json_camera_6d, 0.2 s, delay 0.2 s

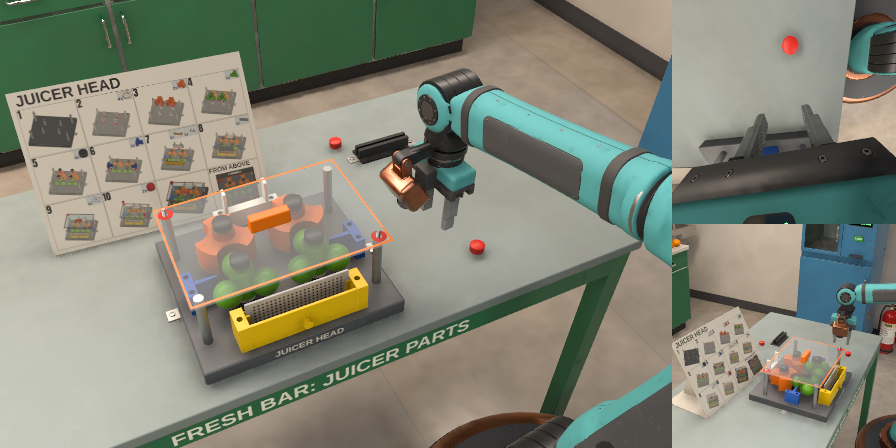R 174 -20 1147, 1 73 68, 51 58 -63, 49. Base. Camera 884, -1 -73 -68
{"arm": {"position": [0.174, -0.020, 1.147], "rotation": [0.858, -0.354, 0.373, 0.514, 0.581, -0.631], "gripper": 0.049}, "base": [0.000, 0.000, 0.000]}

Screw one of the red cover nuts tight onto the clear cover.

{"arm": {"position": [0.251, 0.014, 1.199], "rotation": [0.842, -0.377, 0.386, 0.540, 0.570, -0.620], "gripper": 0.049}, "base": [0.000, 0.000, 0.000]}
